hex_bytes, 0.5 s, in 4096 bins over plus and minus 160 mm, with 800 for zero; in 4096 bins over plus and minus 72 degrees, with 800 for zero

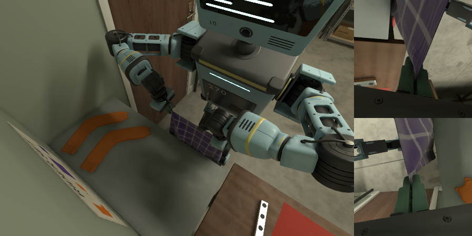R -24 653 520, 29 95 11, -57 26 -78, 2. L 229 666 340, 38 93 5, 56 -27 79, 2. Base. Camera 1617, 2 81 59, 100 -2 0

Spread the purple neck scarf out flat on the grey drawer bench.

78ADF9A7574C8097E6FF18A524CA4E8B47EF7D1FFF800800800
